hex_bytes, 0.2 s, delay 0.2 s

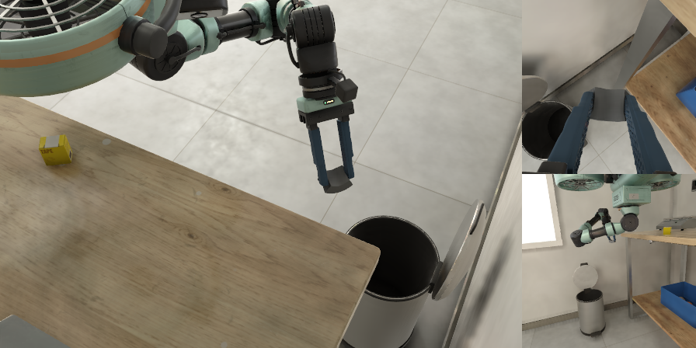R 115 716 600, 18 84 -51, -95 0 -33, 35. Camera 1558, -1 77 64, 100 1 0

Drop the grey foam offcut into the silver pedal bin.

68A6D699C89E7F16FE90A
